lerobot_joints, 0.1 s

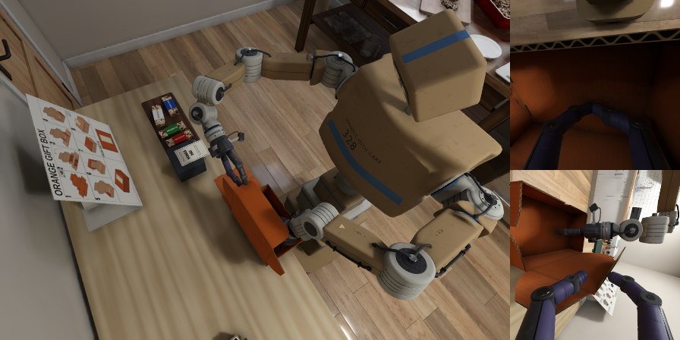R joints 88 39 -75 71 -57 49 41, 483 -114 1079, -4 93 -38, -14 37 92, 28, tips 0 -18 146, 0 26 147. L joints 100 7 -111 90 -55 -2 85, 444 38 875, 22 -24 -95, 0 97 -25, 0, tips 0 3 141, 0 -8 144. Torso joints 478. Base. Camera 649 171 1781, -28 -38 -88, -86 51 6
{"right_j1.pos": 88.1, "right_j2.pos": 38.6, "right_j3.pos": -74.9, "right_j4.pos": 70.7, "right_j5.pos": -56.8, "right_j6.pos": 48.8, "right_j7.pos": 41.4, "right_grip.pos": 22, "right_thumb_x.pos": 0.0, "right_thumb_y.pos": -18.2, "right_thumb_z.pos": 146.0, "right_index_x.pos": 0.0, "right_index_y.pos": 26.2, "right_index_z.pos": 146.9, "left_j1.pos": 100.4, "left_j2.pos": 7.4, "left_j3.pos": -110.7, "left_j4.pos": 90.1, "left_j5.pos": -54.9, "left_j6.pos": -2.2, "left_j7.pos": 84.8, "left_grip.pos": 0, "left_thumb_x.pos": 0.0, "left_thumb_y.pos": 2.9, "left_thumb_z.pos": 140.6, "left_index_x.pos": 0.0, "left_index_y.pos": -7.7, "left_index_z.pos": 143.8, "t1.pos": 478.4, "forward.pos": 0.0, "left.pos": 0.0, "turn_left.pos": 0.0}

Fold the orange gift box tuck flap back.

{"right_j1.pos": 81.8, "right_j2.pos": 48.1, "right_j3.pos": -68.0, "right_j4.pos": 77.6, "right_j5.pos": -58.2, "right_j6.pos": 47.8, "right_j7.pos": 48.7, "right_grip.pos": 46, "right_thumb_x.pos": 0.0, "right_thumb_y.pos": -35.2, "right_thumb_z.pos": 146.1, "right_index_x.pos": 0.0, "right_index_y.pos": 42.2, "right_index_z.pos": 145.9, "left_j1.pos": 99.2, "left_j2.pos": 6.8, "left_j3.pos": -111.6, "left_j4.pos": 89.2, "left_j5.pos": -54.6, "left_j6.pos": -2.7, "left_j7.pos": 84.4, "left_grip.pos": 0, "left_thumb_x.pos": 0.0, "left_thumb_y.pos": -2.8, "left_thumb_z.pos": 138.9, "left_index_x.pos": 0.0, "left_index_y.pos": 13.7, "left_index_z.pos": 134.3, "t1.pos": 477.8, "forward.pos": 0.1, "left.pos": 0.0, "turn_left.pos": 0.0}
